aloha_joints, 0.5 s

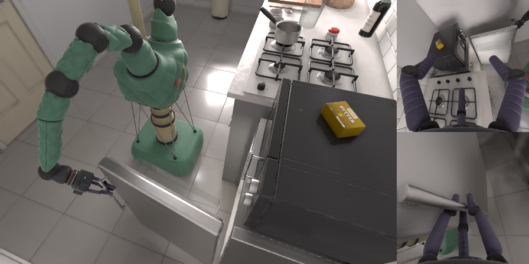R joints 100 43 41 45 55 74 29, 118 -678 719, 80 19 -57, 23 -97 -1, 19. L joints -3 -7 15 89 47 71 92, 469 70 1374, 21 -89 -41, -97 -23 0, 102. Torso joints 218. Camera 612 -913 1613, -22 58 -79, 94 34 -1
[-0.048, -0.126, 0.260, 1.559, 0.812, 1.241, 1.612, 1.00, 1.747, 0.751, 0.714, 0.780, 0.962, 1.291, 0.510, 0.19, 0.218]

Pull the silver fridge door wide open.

[-0.046, -0.127, 0.260, 1.559, 0.812, 1.242, 1.611, 1.00, 1.721, 1.142, 0.349, 0.452, 0.966, 1.400, 0.799, 0.00, 0.218]
